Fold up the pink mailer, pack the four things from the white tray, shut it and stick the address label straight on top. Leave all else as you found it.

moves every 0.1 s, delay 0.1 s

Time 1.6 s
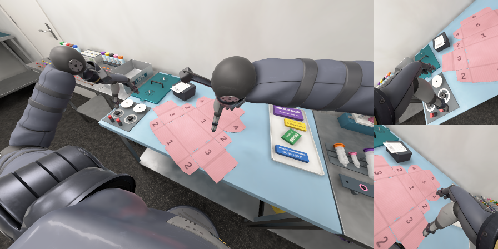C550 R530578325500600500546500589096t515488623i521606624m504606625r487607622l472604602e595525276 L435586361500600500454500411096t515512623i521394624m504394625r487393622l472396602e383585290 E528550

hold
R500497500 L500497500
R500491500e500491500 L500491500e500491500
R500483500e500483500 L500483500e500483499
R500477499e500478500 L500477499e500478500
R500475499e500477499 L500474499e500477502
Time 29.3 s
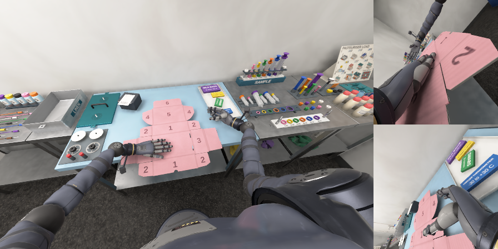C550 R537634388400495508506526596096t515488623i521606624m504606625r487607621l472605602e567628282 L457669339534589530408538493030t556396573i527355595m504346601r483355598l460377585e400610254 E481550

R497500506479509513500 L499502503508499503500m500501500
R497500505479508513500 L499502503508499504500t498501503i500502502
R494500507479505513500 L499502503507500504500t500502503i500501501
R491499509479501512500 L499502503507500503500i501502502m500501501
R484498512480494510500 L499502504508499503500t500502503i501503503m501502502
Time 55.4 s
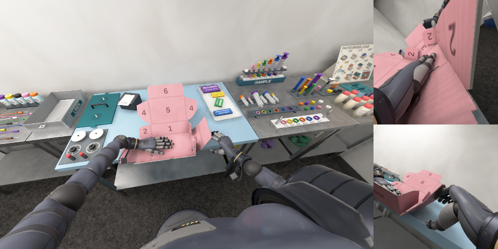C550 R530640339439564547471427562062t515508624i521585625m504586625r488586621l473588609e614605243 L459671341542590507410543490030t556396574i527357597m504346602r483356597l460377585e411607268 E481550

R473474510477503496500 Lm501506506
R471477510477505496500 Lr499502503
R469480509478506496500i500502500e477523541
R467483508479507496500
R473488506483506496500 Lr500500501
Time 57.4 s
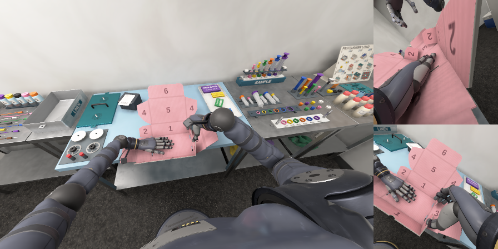C550 R505617335480598493471501596058t515510624i521583625m504583625r488584621l473586609e588614297 L459671341542590507410543490030t556396574i527356596m505346602r482354597l460377585e411607268 E481550

R476539476501501495500 Li500509510m501507507r500501500
R485546481508504499500 Lr500501501
R494549487514507503500e516512463 Lt499500501i500506506
R499544495511507503500 Li500510509
R498534504501505501500 Li501505505
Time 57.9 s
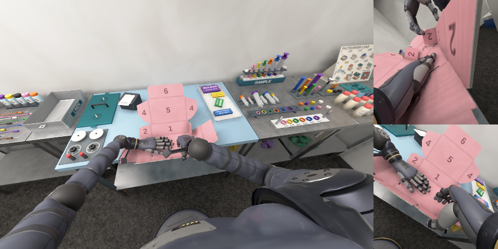C550 R495639324486599501476496597058t515510624i521583625m504583625r488584621l473586609e582622287 L459671341542590507410543490029t556396574i527357598m504347602r482355597l460377585e411607268 E481550

R496523514490504499500 Lt500500499i501504504
R496513522481503497500 Lm502505504
R496506524478501496500 Lt501500500i501504503m502504504
R497504523479498496500 Li501504503
R498506517485498498500 Li501504502m501505505
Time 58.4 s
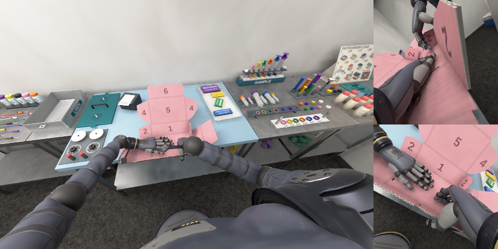C550 R493650330489598483483515597058t515510624i521583625m504583625r488584621l473586609e577623290 L459671341542590507410543490028t555396574i527358598m504348603r482355597l460377585e411607268 E481550

R500510510493499499500 Lm501505505
R500509503 L498499498i501508506m501505505
R501508500m499504501 L496487498i501505504
Ri500501500m499505501 L494475499498495502500i501502501m502505505
Rt499502501m499506502r500503501 L492465500497486499500i500498498m500499499e464494475
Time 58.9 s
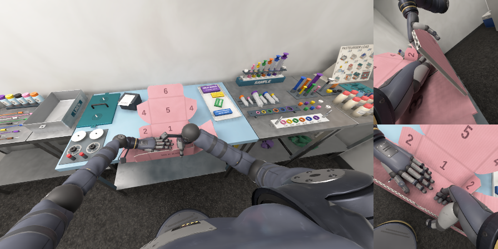C549 R492652334491595470481528594057t515509624i521582625m504580624r488582621l473586609e572622295 L458669341540591507409541490025t556396575i527362601m505351606r482355597l460377585e408607267 E481550

Rm499507502r500504501 L491461498497480497500i499496497m499496496e460492468
Rt499503501i501502501r500505501 L491459497496478496500i499496498m499495495
Rm499508502 L489460498496477495500
Rt500503500i500501500m499508502r500505501 L487462500496477495500
Rt501503500m499509502 L484466502494477495500
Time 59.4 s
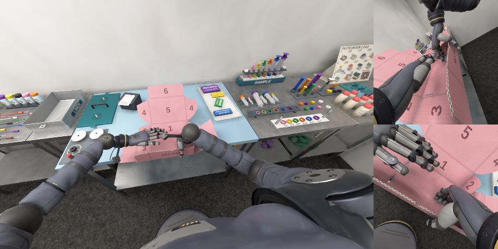C549 R492651334491595471481528594057t514509625i521583626m504580625r488582621l473586609e573622295 L454650340540590514418543461029t556396575i527357597m505348603r482355597l460377585e390602252 E481550

Rm499510502r499505501 L480470505491478496500
Rr499506501 L475475507489479497500
Rm500511502 L472478509488479498500e480469496
Ri500499500 L470479510488479498500e482469497
Rm500512502r500506500 L470479510488479497500
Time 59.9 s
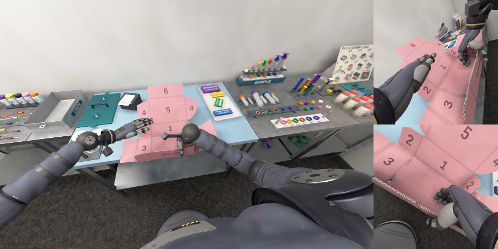C549 R492651334491595471481527594056t515511625i521584625m504581625r487583622l473586609e573622295 L442632342538591518448537423029t556396575i527357597m505347602r482355597l460377585e378589245 E481550

Rr500507500 L479485507491485498500
Rt501501500m500513502 L491495504496493499500
L498501503
Rt501500499m500514501
L500501502
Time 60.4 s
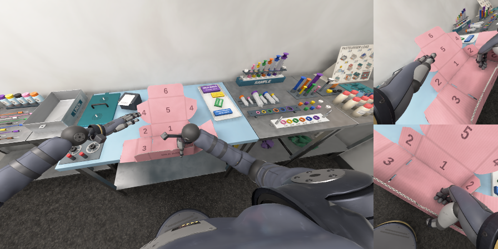C549 R492651334491595471482527594056t515511625i521583625m504581625r488583621l473586609e572622295 L433626344537591515467528410029t556396575i527357597m505347602r482355597l460377585e373582244 E481550

Rm499515501r499507500
Rm499515502
Rm499515502r499507501
Rt500500501m499516502
Rt499500501 Lt501500500
Rt499500501 Lt518513505i499502502m500501501
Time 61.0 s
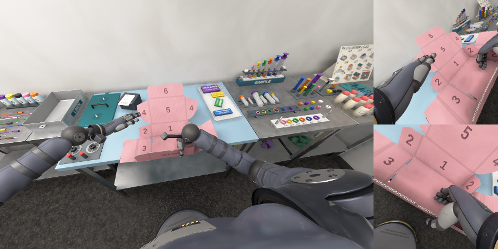C549 R492651334491595471482527594057t516510624i521583625m504582625r487584621l473586609e573622295 L433626344537591515467528410029t556396575i527357597m505347602r482355597l460377585e374582244 E481550

Rm500516502 Lt530543520i497507506m500507505r502503503l501500500
Rm500516502 Lt518577535i496508506m499514505r503506504l504499500
Rt500501500m500517502 Lt480600536i496510506m499518504r505511506l507498499
Lt437599515i497507504m500511500r504508503l508498498
Rr499505500 Lt438566499m500504499r502504501l505499499
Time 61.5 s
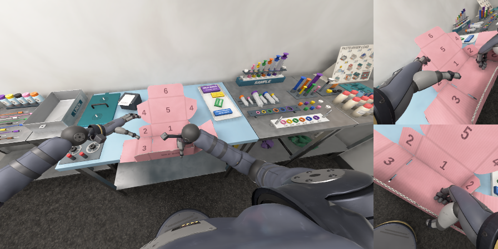C549 R492651334491595471482527595058t515509625i521583625m504582625r488585622l473586609e573622295 L433626344537591515467528410096t569485615i522367605m504364608r486364603l465375584e373582244 E481550

Rt500501500 Lt462532492m500504500r501503501
Rm500517502 Lt485513492i500501501r500503501
Rt500502500m500518502
Lt496503495
L499502505498498500500t499496504i500506505m500506505r500506505l502504505
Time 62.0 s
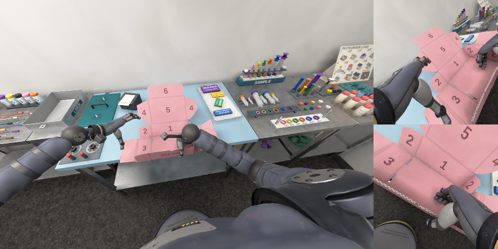C549 R492651334491595471482527595058t515510625i521583625m504582625r487585622l473586609e573622295 L433626344537591515467528410096t516536607i521370607m504370608r488369604l469375583e373582244 E481550

L495506511493493501500t500488509i500512510m500512510r500512510l503510511
Rm500519502r500504501 L490509517489489501500i500512510m500512510
Rr500503501 L488509521488487501500t500491506i500512509m500512509r500512509l501510509
L489510520487486501500t500494503i500513508m500512507r500512508l500511509
Rt501501499 L489509520487486502500t500496502i500514507m500513506r500512507l500511508
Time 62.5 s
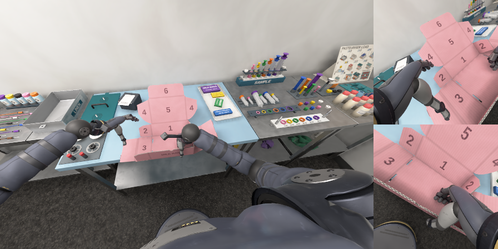C549 R492651334491595472482527595058t515511625i521583625m504584625r487586622l473586609e573622295 L429629350535594507482513402096t515524616i521385619m504384620r488384616l472387596e375581249 E481550

Rr500502500 L489509519488487502500t500496502i500514505m500512504r500513504l501510507
Rr500501500 L491510518488487502500t500496503i500512503m500511502r500513502l501510506
Rt500499500 L493512517488487502500t500493504i500509501m500511501r500512500
L496513515491490501500t500493504i500512500m500512500r500512500l500507503
Rr500500499 L498513512494493501500t500489504i500511500m500512500r500512500l500509504
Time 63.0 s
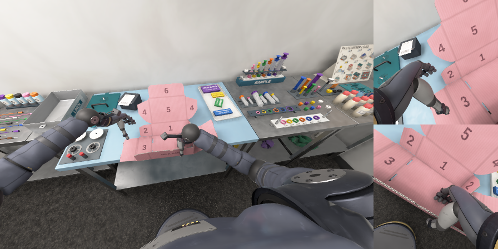C549 R492651334491596472482526595058t516511624i521583625m504584625r487586622l473586609e573622295 L424634358532594493507491401096t515516621i521404626m504403625r488404622l472402606e381580261 E481550

R501510500497500500500 L500512509t500489503i500504500m500505500r500505500l500508503
Rr500499500 L502512507t500490501i500504500m500505500r500504500l500506502
Rt499500501m499517502 L503513506t500488500i500502500
Rr500498500 L504512506t500489500e505502505
L504512506t500498500i500501500e505502505
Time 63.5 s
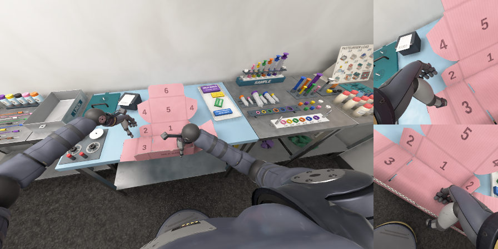C549 R492651335491595472482527595059t515509624i521583625m504584625r487585622l473586609e573622295 L425640361532594491511487401070t515499624i521414626m504414625r488413622l472412609e386582266 E481550

L505512505t500490501i500507500m500504500e505503504
Rt500499500m499514502 L505513504t500496500i500501500m500501500
Rt500504500i500498500m500503501r500494500l500494500 L505512505t500489500i500504500m500502500
Rt501509500i500495500m500499500 L505512504t500501499i500496500m500498500
Rt501513499i500494500m500497500 L507510501500500499500
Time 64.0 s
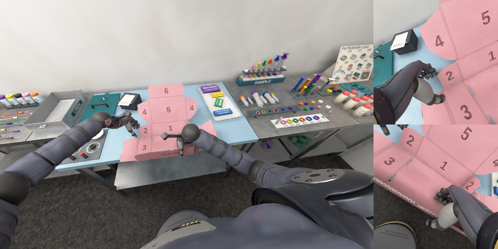C549 R492651335491595471482527595058t515509625i521582625m504583625r487581621l473582609e573622295 L428646363532594491511487401056t515488625i521418626m504416625r488413622l472412609e389584268 E481550

Rt500506500i500498500m500499501 L511504492500500498500
Rt500503500 L514497482500500497500
Rt500499500i500502500m500501501 L512491477501500495500
Rt500498500i500502500 L510488477501500493500
Ri500502500 L514488480501500493500
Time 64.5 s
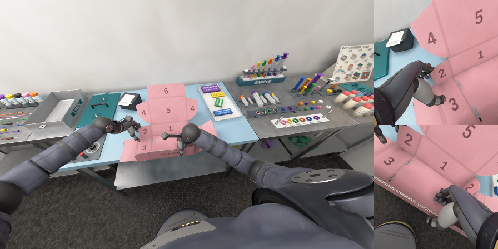C550 R492652335491595471482527594052t516513624i521579625m504581624r487578621l473580609e573622294 L433645355537592493510488401063t515492624i521414626m504414625r488413622l472412609e386586263 E481550

Rt499498500i500502500 L521490484501500495500i500501500
Ri500502500m500502502 L527492490501500497500i501502500
L530494496i501503500e504501506
Ri500502500 L532497501
R501507497 L533499506500500502500i502504500
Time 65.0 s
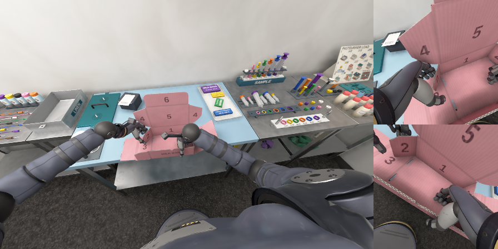C550 R493651335491595471482527594056t515510624i521580625m504581624r487578621l473580609e573622294 L446640348543590494510489401063t515492624i520413625m504414625r488413622l472412609e384586259 E481550

Rt500500501 L533501510500500509500
Ri500502500 L531505515499501516500
L526510519497501519500
Rt500501500 L519512518497500517500
Rt500503499i501500500 L510508511499500511500i500499500
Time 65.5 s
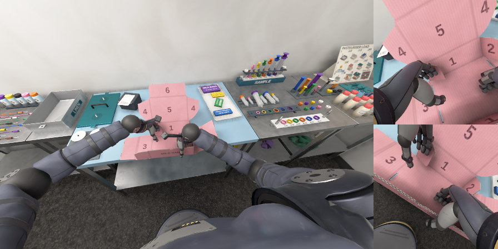C550 R492651335491595471482527594058t515508625i521582625m504582624r487578621l473580609e572622294 L460643355522597492513489401061t515492624i522417625m504414625r488413622l472412609e396588273 E481550

Rt500507499i500498500m500501501 Li499498500
Rt499505500i500499500
Ri500498500m500500501r500498500l500498500 L499501501i499497500
Rt499501500i500499500 L495498498500500497500t500505500i500492500m500495500r500495500l501498499
Rt499500500 L483490486501500487500t500513500i500483499m500487500r500488500l500491497e471498476
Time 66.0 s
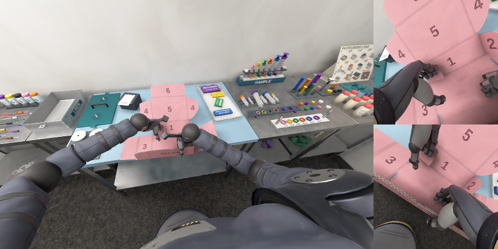C550 R492651335491595471482527594054t515512624i521580625m504582623r487577621l473579609e573622294 L461644356516598492513489401062t515492624i521415625m504414625r488413622l472412609e401587277 E481550

L467483477502500480500t500520498i500478498m500479499r500483500l499483492
Ri500501500 L454487476502501481500t500523494i500468489m500477495r500483497l499479488
L450494478500504486500i500480491m500484495r500484495
Rm500501502 L453498476496509492500t500509496i500492496r500488495
L459502472496512497500i500500499m500497499l499494496
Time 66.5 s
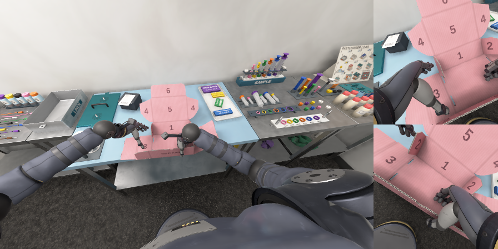C550 R493652335491595471482527594054t515511624i521580625m504581623r488576621l473578609e573622294 L442638345542590492506488401096t515518619i521383619m504387621r488389618l472392600e383585258 E481550

Rt501500500 L467508466503509500500r500497499l499496497
L474515460511504500500
L481521456519498500500l500499499
L489523454522496500500
Rt499501500 L499521451517497499500
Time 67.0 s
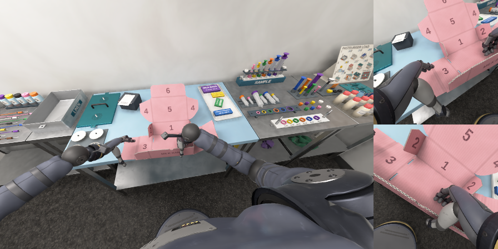C550 R492652335491595471482527594055t516510624i521580625m504580624r488576621l473578609e573622294 L427645325542591505498506400096t515520619i521387621m504385621r488384617l472389598e372583233 E481550

L507517451510499499500
L515513454l499497498
L520510465501500500500
L523507489
L522504513
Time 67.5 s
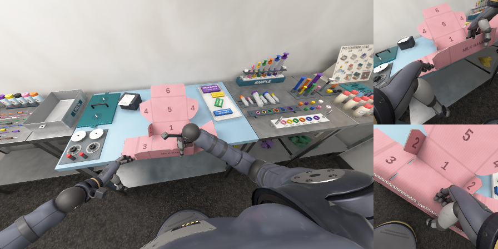C550 R492652335491595471482527594055t515510624i521580625m504580624r488576621l473578609e573622294 L433652303542589518500520402096t515520619i521387621m504385621r488385617l472388597e372587207 E481550

L515501529
L510500534498501500500
L513496532496502500500
L520493528493503500500i501495496e504504540
L527490521492503501500i501493495e506504539
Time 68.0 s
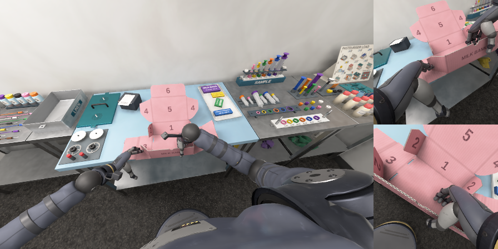C550 R492652335491595471482527594055t515510624i521580625m504580624r488576621l473578609e573622294 L440652316542589515499517401096t515520619i520388622m504385621r488385617l471387596e376595220 E481550

L532490514492503501500i502492494
L535494506i502492493
L535497499499501502500i502493493
L532499488499501506500i502497496
L526497484499500508500i502500499
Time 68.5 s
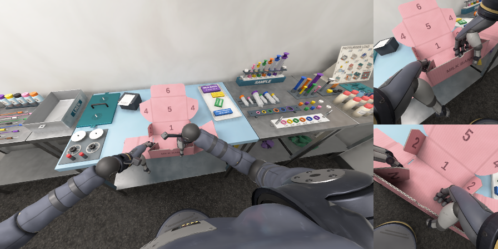C550 R492651335491595471482527594055t515510624i521580625m504580624r488576621l473578609e573622294 L457648321541591504495507400096t515520619i521380615m504385621r488385617l471387596e382601234 E481550

L514498489500500506500i501503502
Li501505503
L500501500i500506504
Li500505504
Li499505504
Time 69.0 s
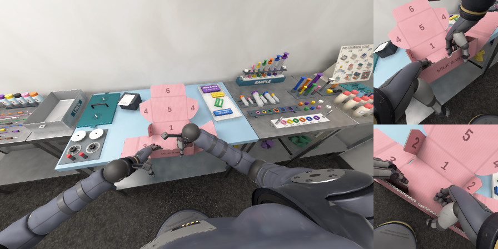C550 R492651335491595471482527594055t515510624i521580625m504580624r488576621l473578609e573622294 L463648316534594504494506400096t515520618i523383616m504385621r488385617l471387596e386605236 E481550

hold
Li499504503
Li499503502
hold
hold
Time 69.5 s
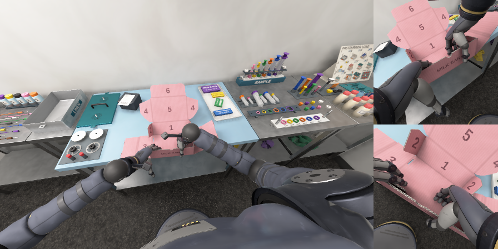C550 R492651335491595471482527594055t515510624i521580625m504580624r488576621l473578609e573622294 L463648316534594503494506400096t515520619i522386620m504385621r488385617l471387596e385605236 E481550

L482501512500500495500
L464501521500500491500
L451499517502499493500
L450497506502498496500i500499499
L455494507500497495500i500498499e481473489
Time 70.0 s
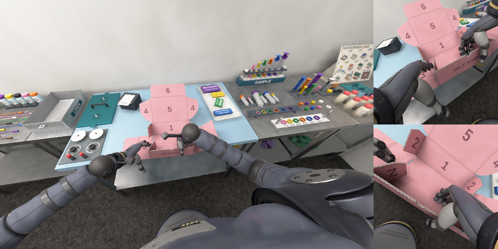C550 R492651334491595471482527594055t515510624i521580625m504580624r488576621l473578609e573622294 L449647322542591505495508400096t515520619i521388621m504385621r488385617l471387596e380598233 E481550

L463492515497495491500e487477500
L473490527493492486500e494484513
L482489533488491482500e501492523
L487487536486491480500
L488487536486491479500
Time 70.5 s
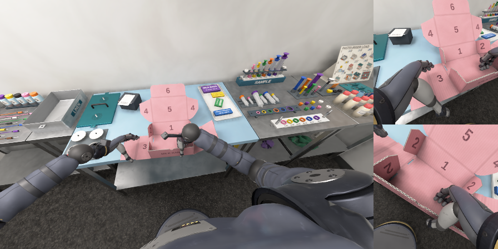C550 R492651335491595471482527594055t515510624i521580625m504580624r488576621l473578609e573622294 L433642333561579501508495400096t515520619i521386619m504385621r488385617l471387596e374588235 E481550

L487487536486491479500
L488488535486491479500
L492491534487492480500
L497495533487491480500
L505501530486491480500
